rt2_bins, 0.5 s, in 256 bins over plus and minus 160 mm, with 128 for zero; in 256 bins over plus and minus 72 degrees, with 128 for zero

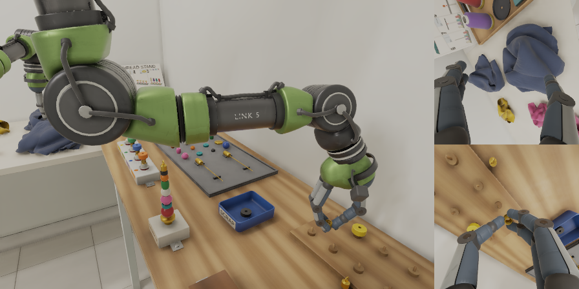R 313 -578 73, -3 8 -100, -31 95 9, 1, tips 0 -11 144, 12 9 147, -12 6 146. L 520 466 149, 49 27 -83, -80 -25 -55, 126, tips 0 75 145, 12 -74 147, -12 -74 147. Base. Camera -157 -542 419, 84 37 -40, 41 -91 1

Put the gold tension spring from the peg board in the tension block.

0 156 219 135 127 128 139 255 128 131 127 128 126 127 128 126 127 128 129 128 128 128 128 0 128 128 128 128 128 128 128 128 128 128 128 128
